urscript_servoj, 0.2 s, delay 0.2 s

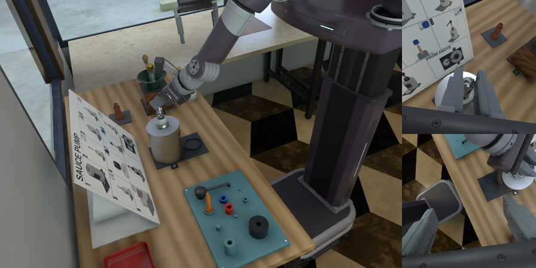R joints 8 15 25 109 40 35 70, 418 -159 377, 9 36 -93, 93 -37 -5, 94. L joints -25 62 37 47 119 25 39, 590 -153 215, 46 -62 -64, -81 -59 0, 19. Torso joints 937. Base. Camera 809 615 743, -32 -69 -65, -87 48 -8
servoj([0.1452, 0.2678, 0.4339, 1.9027, 0.6938, 0.6115, 1.2194]) # right
rq_move(0) # right
servoj([-0.4430, 1.0802, 0.6525, 0.8143, 2.0837, 0.4333, 0.6848]) # left
rq_move(204) # left
set_torso([0.937])
set_base([0.000, 0.000, 0.0000])

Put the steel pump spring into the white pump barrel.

servoj([-0.4429, 1.1955, 0.6314, 0.7277, 2.1022, 0.4375, 0.6653]) # left
rq_move(219) # left
set_base([0.000, 0.000, -0.0001])
